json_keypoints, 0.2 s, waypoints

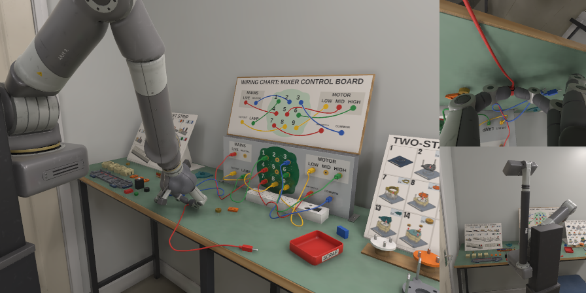R 389 -259 19, 55 4 -83, 9 99 11, 5, tips 0 -16 158, 30 115 166, 0 12 160, -30 114 165. Base. Camera -404 -715 416, 90 39 -22, 39 -92 -1
{"arm": {"points": [323.1, -263.8, 119.3, 388.1, -270.8, 17.9, 390.4, -246.4, 20.6], "thumb": [0.0, -15.6, 158.3], "index": [30.3, 114.5, 165.6], "middle": [0.0, 12.4, 160.3], "ring": [-30.3, 113.8, 165.4]}, "base": [0.0, 0.0, 0.000]}

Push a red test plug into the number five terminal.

{"arm": {"points": [325.8, -265.4, 143.0, 390.9, -271.1, 41.9, 393.0, -251.4, 44.1], "thumb": [0.0, -9.1, 154.7], "index": [30.3, 116.8, 163.4], "middle": [0.0, 1.9, 154.8], "ring": [-30.3, 110.8, 167.2]}}
